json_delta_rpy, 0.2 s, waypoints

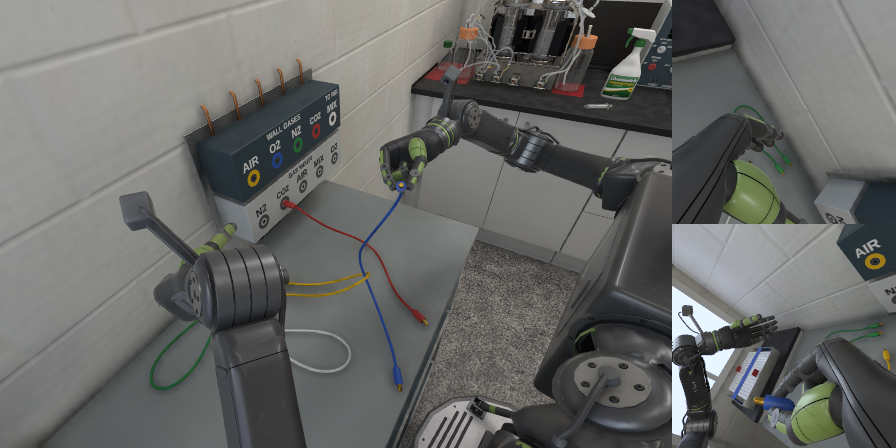R 390 68 366, -52 84 -14, 85 50 -15, 3, tips 15 33 124, 16 57 126, 6 45 62, -10 43 56, -22 42 51. L 533 360 342, 69 -62 -37, -37 -74 56, 96, tips 15 12 123, 21 -106 124, 4 -106 125, -13 -107 122, -28 -104 102. Base. Camera 158 482 694, 51 -55 -66, -76 -65 -4

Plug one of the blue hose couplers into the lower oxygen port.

{"right": {"position": {"x": 10.4, "y": -34.0, "z": 38.2}, "rotation": {"roll": 3.0, "pitch": 3.3, "yaw": 0.6}, "grip": 0.00, "thumb": {"thumb_x": 5.1, "thumb_y": 32.8, "thumb_z": -14.9}, "index": {"index_x": 6.8, "index_y": -32.0, "index_z": -17.0}, "middle": {"middle_x": 0.0, "middle_y": 0.0, "middle_z": -0.1}, "ring": {"ring_x": -0.2, "ring_y": 0.2, "ring_z": -0.1}, "little": {"little_x": 0.4, "little_y": 0.0, "little_z": 0.0}}, "left": {"position": {"x": 0.1, "y": -0.1, "z": -0.1}, "rotation": {"roll": 0.1, "pitch": 0.0, "yaw": 0.0}}}
